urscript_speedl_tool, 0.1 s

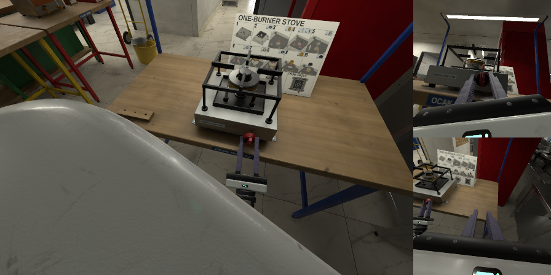R 503 188 17, 15 56 82, 98 0 -19, 26. L 149 446 312, 11 -48 87, 93 -26 -26, 39. Base. Camera 1300, 0 81 59, 100 0 0

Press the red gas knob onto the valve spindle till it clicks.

speedl(in_tool([0.000, 0.000, 0.000, 0.00, 0.00, 0.00]), a=5) # right
rq_move(204) # right
speedl(in_tool([0.000, 0.002, 0.004, 0.00, 0.00, 0.00]), a=5) # left
rq_move(197) # left
set_base([0.000, 0.000, 0.00])
